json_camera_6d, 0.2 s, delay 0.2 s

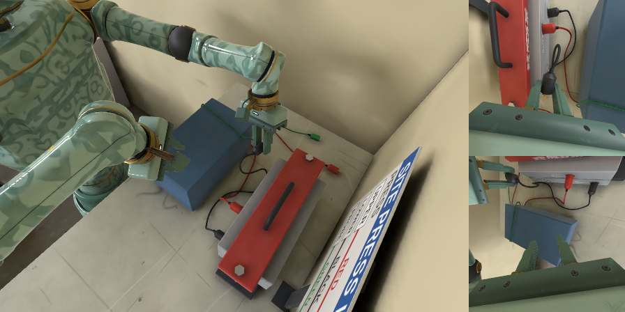R -126 4 565, 27 17 95, -15 98 -13, 38. L 72 -24 666, 5 79 61, -66 -44 61, 22. Base. Camera 742, 3 -54 -84
{"right": {"position": [-0.126, 0.004, 0.565], "rotation": [0.951, 0.109, -0.289, -0.153, 0.979, -0.134], "gripper": 0.038}, "left": {"position": [0.072, -0.024, 0.666], "rotation": [-0.754, 0.432, -0.496, -0.656, -0.438, 0.615], "gripper": 0.022}, "base": [0.000, 0.000, 0.000]}

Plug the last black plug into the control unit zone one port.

{"right": {"position": [-0.073, 0.008, 0.551], "rotation": [0.883, 0.215, -0.418, -0.222, 0.974, 0.033], "gripper": 0.038}, "left": {"position": [0.026, 0.000, 0.634], "rotation": [-0.960, -0.006, -0.279, -0.249, -0.432, 0.867], "gripper": 0.000}, "base": [0.000, 0.000, 0.000]}
